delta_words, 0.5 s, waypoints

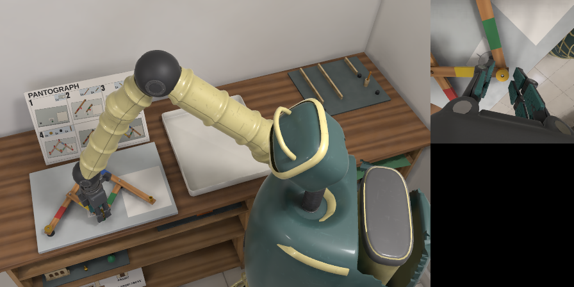R -392 1425 842, -1 100 0, 65 1 -76, 40. Base. Camera 1497, 1 78 63, 100 -1 0

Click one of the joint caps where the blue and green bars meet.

R right 119 up 33 away 139 ccw 2 close 3 B500500500
